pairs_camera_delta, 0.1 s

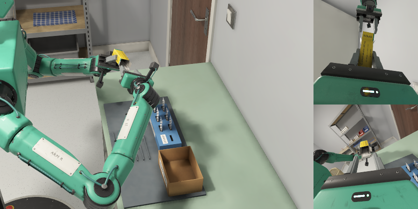R -103 -126 1616, -33 -48 81, 86 19 47, 47. L -143 -179 1703, 51 -7 -85, 85 15 50, 36. Base. Camera 1214, 2 -79 -61

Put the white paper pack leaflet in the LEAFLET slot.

R: position x=-10 y=-14 z=+24 rotation rx=+3.1 ry=-1.5 rz=-2.1 | L: position x=+0 y=-1 z=+1 rotation rx=-0.1 ry=+0.0 rz=+0.0 grip=-5 | base forward=+0 left=+0 turn_left=+0.0
